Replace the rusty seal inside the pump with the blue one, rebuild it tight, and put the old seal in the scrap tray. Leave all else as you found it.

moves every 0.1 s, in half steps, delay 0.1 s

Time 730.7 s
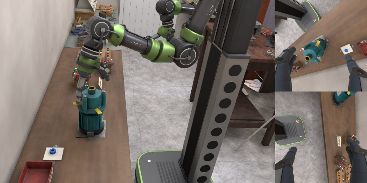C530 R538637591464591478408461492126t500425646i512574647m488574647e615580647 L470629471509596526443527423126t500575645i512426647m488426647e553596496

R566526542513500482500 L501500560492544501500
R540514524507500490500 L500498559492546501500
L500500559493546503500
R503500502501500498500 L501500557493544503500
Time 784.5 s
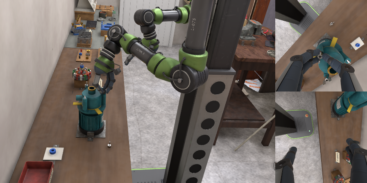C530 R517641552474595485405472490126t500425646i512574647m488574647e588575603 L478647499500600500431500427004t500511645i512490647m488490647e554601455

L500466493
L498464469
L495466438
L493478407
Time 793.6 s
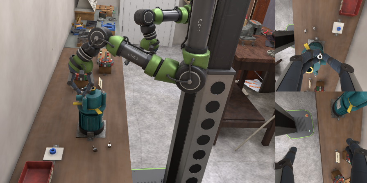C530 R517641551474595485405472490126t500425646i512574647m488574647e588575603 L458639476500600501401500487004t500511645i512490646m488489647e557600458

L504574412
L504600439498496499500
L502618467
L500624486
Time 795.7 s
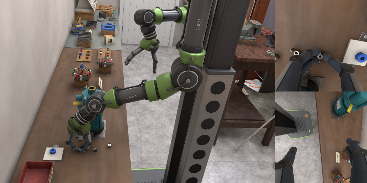C530 R517641552474595485405472490126t500425646i512574647m488574647e588575603 L459697460500600500402500483006t500512645i512489647m488489647e552601460

L502488501t500504500i500496500m500495500
L500478500t500512500i500488500m500488500
L500466500t500517500i500483500m500484500
L501438498500496500500i500486500
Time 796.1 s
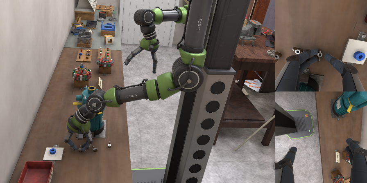C530 R517641552474595485405472490126t500425646i512574647m488574647e588575603 L459694460500600500402500483023t500520645i512481647m488480647e553601460

L501410498498492499500i500492500
L500390500500490500500
L500382500500488500500
L502380501500488500500
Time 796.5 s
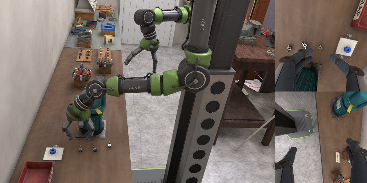C530 R517641552474595485405472490126t500425646i512574647m488574647e588575603 L459678460500600500402500478044t500531645i512470647m488470647e559600459

L502380501500488497500
L500380503500488497500
L501382508501488498500
L505390528500486500500
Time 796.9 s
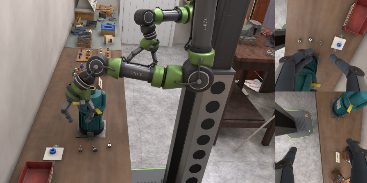C530 R517641552474595485405472490126t500425646i512574647m488574647e588575603 L459656460500600500404500470044t500531645i512470647m488470647e562600459

L508402550500486500500
L511424577500486500500
L516450598500486500500
L519474612501486498500
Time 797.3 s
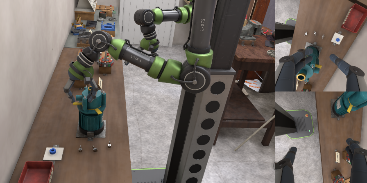C530 R517641552474595485405472490126t500425646i512574647m488574647e588575603 L460639470500600500407500462044t500531645i512470647m488470647e560600457

L519490614501488498500
L517502613501488498500
L516512605500490500500
L513530571500492500500
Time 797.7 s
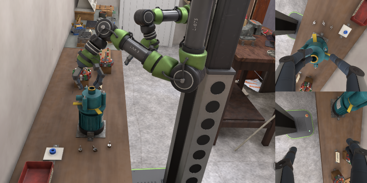C530 R517641552474595485405472490126t500425646i512574647m488574647e588575603 L464637491500600500411500455044t500531645i512470647m488470647e554601457

L508546533
L504550505501498498500
L501540498
L500524497
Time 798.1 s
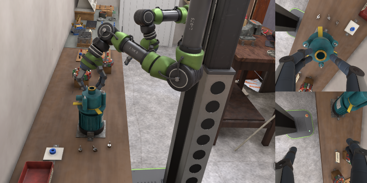C530 R517641552474595485405472490126t500425646i512574647m488574647e588575603 L465645498500600500412500452044t500531645i512470647m488470647e551601458

hold
L501502498
hold
hold
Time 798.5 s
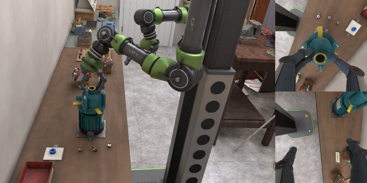C530 R517641552474595485405472490126t500425646i512574647m488574647e588575603 L465647498500600500412500452044t500531645i512470647m488470647e551601458

Lt500496500i500504500m500504500
Lt500495500i500505500m500505500
Lt500495500i500505500m500505500
Lt500495500i500505500m500505500
Lt500495500i500505500m500505500
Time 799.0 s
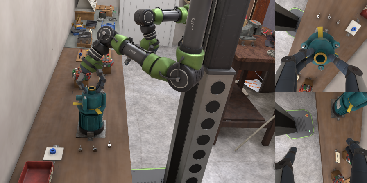C530 R517641552474595485405472490126t500425646i512574647m488574647e588575603 L465647498500600500412500452036t500527645i512474647m488474647e551601458

Lt500495500i500505500m500505500
Lt500495500i500505500m500505500
Lt500501500i500505500m500502500
Lt500495498i500504498m500505498
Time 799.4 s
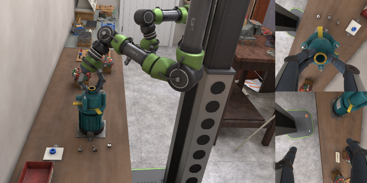C530 R517641552474595485405472490126t500425646i512574647m488574647e588575603 L465647498500600500412500452026t500523646i512480647m488479647e551601458

Lt500483493i500513495m500514495
Lt500473487i500520491m500521491
Lt500474488
Lt500472487i500521491m500523491
Lt500472486i500522491m500524490
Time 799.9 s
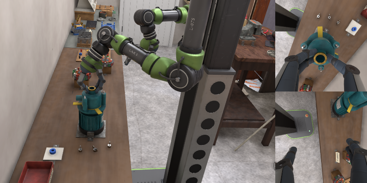C530 R517641552474595485405472490126t500425646i512574647m488574647e588575603 L465647498500600500412500452022t500520644i512482646m488480646e551601458

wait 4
L500496500
hold
hold
L502474501
L502454501
L500438500
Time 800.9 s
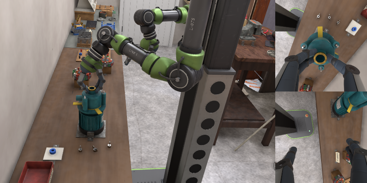C530 R517641552474595485405472490126t500425646i512574647m488574647e588575603 L465647498501600500412501452022t500519644i512481646m488481646e551601458

L501428498
L501428498
L500430503
L493440517
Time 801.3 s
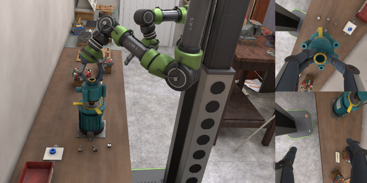C530 R517641552474595485405472490126t500425646i512574647m488574647e588575603 L465635498500600500412500452022t500519644i512481646m488480646e550601459

L480446538
L464464568
L451480593
L445494608
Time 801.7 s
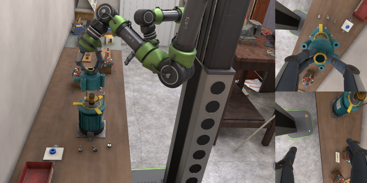C530 R517641551474595485405472490126t500425646i512574647m488574647e588575603 L462627504500600500412500452021t500519644i512481646m488480646e542600465

L443498611
L443512607
L448530600
L460560580
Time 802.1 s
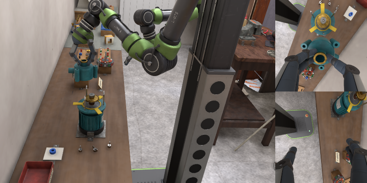C530 R517641552474595485405472490126t500425646i512574647m488574647e588575603 L451628524501600499412500452021t500519644i512481646m488480646e528597478

L471586558
L485606531
L496616512
L502620501
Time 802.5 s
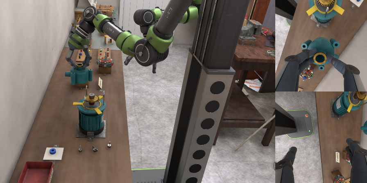C530 R517641552474595485405472490126t500425646i512574647m488574647e588575603 L444642536501600499412500452021t500519644i512481646m488480646e522593486

L505622496
L503622495
L503616495
L502596497
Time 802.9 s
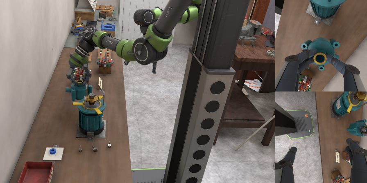C530 R517641552474595485405472490126t500425646i512574647m488574647e588575603 L444665537501600499412500452021t500519644i512481646m488480646e521592487

L502570497
L502542497
L504522498t500473487i500523490
hold
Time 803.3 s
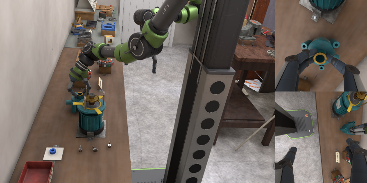C530 R516641552474595485405472490126t500425646i512574647m488574647e588575603 L444681537501600500412500452021t500519644i512481646m488480646e517589491

hold
hold
L502500497t500479491i500518493m500519493
Lt500493498i500506498m500507498
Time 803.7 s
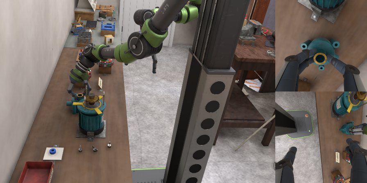C530 R517641552474595485405472490126t500425646i512574647m488574647e588575603 L444682537500600500412500452022t500519644i512481646m488481646e516589491

Lt500501500i500499500m500499500
L502498497
L502494497
L502484497
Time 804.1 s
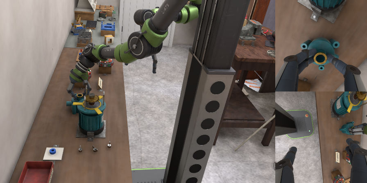C530 R517641552474595485405472490126t500425646i512574647m488574647e588575603 L444682537500600500412500452026t500522644i512480646m488479646e516589491

L503468500
L503446500500506500500m500502500
L501424498500514500500t500498499i500502499
L502402497500524500500t500499500i500499500m500500499
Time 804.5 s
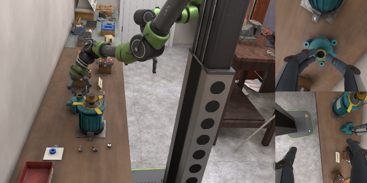C530 R517641552474595485405472490126t500425646i512574647m488574647e588575603 L444675537500600500411500454024t500521644i512480646m488479646e518591489

L503386495500530500500t500501501m500499500
L508378489500536500500
L515382476500538500500t500502501
L526400450500542500500i500499501
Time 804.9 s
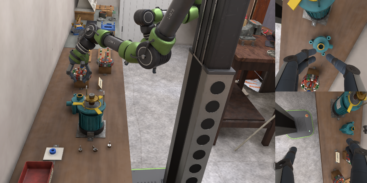C530 R517641552474595485405472490126t500425646i512574647m488574647e588575603 L445655536500600500404500472026t500522645i512479646m488479646e524595483

L539422425500544500500m500499500
L551454404500542500500
L559476393500538500500
L561492387500536500500
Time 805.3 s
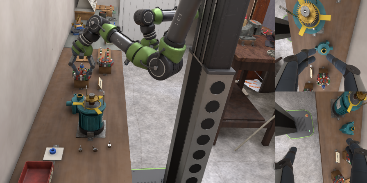C530 R517641552474595485405472490126t500425646i512574647m488574647e588575603 L452642522500600500400500498027t500522645i512478647m488478646e535599471

L560500388498534499500
L555512399498534499500
L546524415500532500500
L530540445500522500500
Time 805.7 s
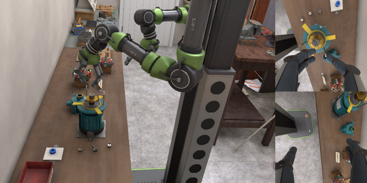C530 R517641552474595485405472490126t500425646i512574647m488574647e588575603 L462643503500600500402500520028t500522645i512478647m488478646e552601458

L513552475
L503552495
L500544500
L500526500
